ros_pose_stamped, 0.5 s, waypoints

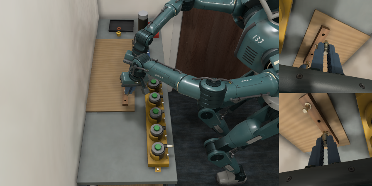R 620 -7 99, 30 25 -92, -93 27 -23, 9. L 629 89 111, 28 -15 -95, 94 25 23, 9. Base. Camera 597 917 1049, -1 -66 -75, -100 2 0
right_pose: {position: {x: 0.6198, y: -0.0068, z: 0.0990}, orientation: {x: -0.603, y: 0.773, z: 0.004, w: 0.198}}
right_gripper: {position: 0.0092}
left_pose: {position: {x: 0.6286, y: 0.0891, z: 0.1109}, orientation: {x: 0.611, y: 0.776, z: 0.028, w: 0.156}}
left_gripper: {position: 0.0092}
base: {forward: 0.0000, left: 0.0000, turn_left: 0.000}

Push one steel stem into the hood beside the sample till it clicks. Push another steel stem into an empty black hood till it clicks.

right_pose: {position: {x: 0.5333, y: 0.0290, z: 0.1301}, orientation: {x: -0.794, y: 0.512, z: -0.226, w: 0.237}}
right_gripper: {position: 0.0000}
left_pose: {position: {x: 0.5427, y: 0.1556, z: 0.1366}, orientation: {x: 0.794, y: 0.504, z: 0.259, w: 0.220}}
left_gripper: {position: 0.0000}
base: {forward: 0.0001, left: -0.0001, turn_left: 0.000}
